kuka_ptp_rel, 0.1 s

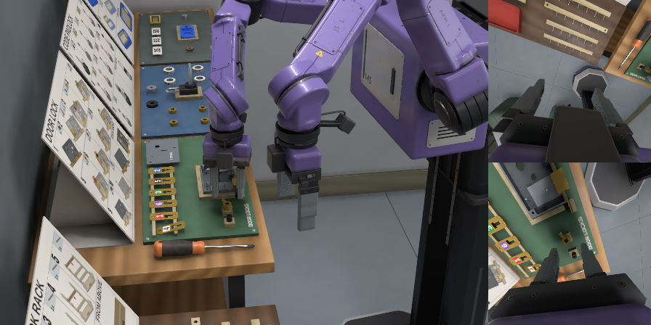R joints 102 10 70 87 -52 -85 30, 478 39 66, 1 2 -100, -93 37 0, 42. L joints 158 -15 -34 107 49 -77 -19, 447 381 243, 0 0 -100, 0 -100 0, 94. Torso joints 748. Base. Camera 818 1435 993, -22 -83 -51, -96 27 -1

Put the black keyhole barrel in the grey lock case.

R: PTP_REL {A1 -0.41, A2 -1.22, A3 -0.24, A4 -1.36, A5 -0.03, A6 -0.33, A7 -1.50}
L: PTP_REL {A1 0.00, A2 -0.04, A3 0.03, A4 -0.01, A5 0.02, A6 -0.02, A7 0.05}
